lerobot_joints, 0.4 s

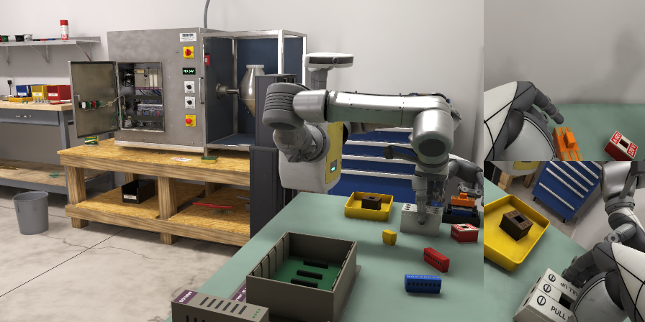R joints -52 119 53 88 151 -84 -86, 470 -515 864, 1 0 -100, 0 100 0, 49, tips 13 19 134, 26 84 135, 7 84 135, -11 44 66. L joints 101 5 -69 74 -131 53 -58, 554 -403 880, 0 -77 -63, -100 0 0, 53, tips 11 -3 134, 16 -99 135, 7 -47 79, -11 -44 69. Torso joints 461. Base. Camera 536 -1584 1218, -44 87 -22, 89 45 -1
{"right_j1.pos": -52.3, "right_j2.pos": 118.7, "right_j3.pos": 52.5, "right_j4.pos": 87.8, "right_j5.pos": 150.8, "right_j6.pos": -83.8, "right_j7.pos": -86.2, "right_grip.pos": 47, "right_thumb_x.pos": 13.3, "right_thumb_y.pos": 18.6, "right_thumb_z.pos": 134.1, "right_index_x.pos": 25.9, "right_index_y.pos": 83.7, "right_index_z.pos": 135.5, "right_middle_x.pos": 7.1, "right_middle_y.pos": 84.1, "right_middle_z.pos": 135.3, "right_ring_x.pos": -10.7, "right_ring_y.pos": 43.6, "right_ring_z.pos": 66.1, "left_j1.pos": 101.3, "left_j2.pos": 4.9, "left_j3.pos": -68.6, "left_j4.pos": 73.5, "left_j5.pos": -131.3, "left_j6.pos": 53.4, "left_j7.pos": -58.1, "left_grip.pos": 51, "left_thumb_x.pos": 10.9, "left_thumb_y.pos": -3.4, "left_thumb_z.pos": 133.6, "left_index_x.pos": 15.9, "left_index_y.pos": -98.7, "left_index_z.pos": 135.3, "left_middle_x.pos": 7.0, "left_middle_y.pos": -46.9, "left_middle_z.pos": 78.5, "left_ring_x.pos": -10.7, "left_ring_y.pos": -44.4, "left_ring_z.pos": 69.1, "t1.pos": 460.8, "forward.pos": 0.0, "left.pos": 0.0, "turn_left.pos": 0.0}

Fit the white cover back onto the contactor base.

{"right_j1.pos": -50.2, "right_j2.pos": 118.5, "right_j3.pos": 53.2, "right_j4.pos": 86.9, "right_j5.pos": 150.7, "right_j6.pos": -86.3, "right_j7.pos": -84.4, "right_grip.pos": 33, "right_thumb_x.pos": 19.3, "right_thumb_y.pos": 69.2, "right_thumb_z.pos": 113.9, "right_index_x.pos": 22.9, "right_index_y.pos": 54.9, "right_index_z.pos": 128.4, "right_middle_x.pos": 6.0, "right_middle_y.pos": 57.2, "right_middle_z.pos": 126.3, "right_ring_x.pos": -10.8, "right_ring_y.pos": 44.9, "right_ring_z.pos": 61.2, "left_j1.pos": 101.1, "left_j2.pos": 7.4, "left_j3.pos": -68.5, "left_j4.pos": 76.9, "left_j5.pos": -131.0, "left_j6.pos": 54.3, "left_j7.pos": -57.5, "left_grip.pos": 57, "left_thumb_x.pos": 9.9, "left_thumb_y.pos": 1.6, "left_thumb_z.pos": 133.7, "left_index_x.pos": 15.9, "left_index_y.pos": -103.7, "left_index_z.pos": 135.3, "left_middle_x.pos": 7.0, "left_middle_y.pos": -46.9, "left_middle_z.pos": 80.5, "left_ring_x.pos": -10.8, "left_ring_y.pos": -43.0, "left_ring_z.pos": 71.1, "t1.pos": 460.9, "forward.pos": 0.2, "left.pos": 0.2, "turn_left.pos": 0.0}
